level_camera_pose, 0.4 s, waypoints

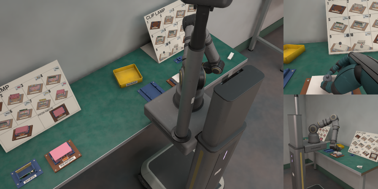R 215 1197 1148, -73 65 -23, -31 -1 95, 5, tips 13 28 104, 13 54 105, 5 38 53. Base. Camera 1252, -1 77 64, 100 1 0
R554799537427565477469499595005t500500500i500500500m500500500 B500500500

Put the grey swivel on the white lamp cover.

R554802537428566478469497595000t501511497i502490497
